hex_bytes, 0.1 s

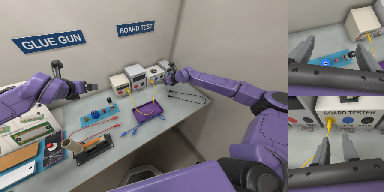R 127 458 561, -51 65 55, 73 -1 68, 30. L -293 327 349, -6 67 74, 100 0 9, 94. Base. Head -13 48. Camera 1334, 0 74 67, 100 0 0

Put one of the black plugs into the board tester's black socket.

73B87475B8768157A5ADE800800800800800800000800800800800800
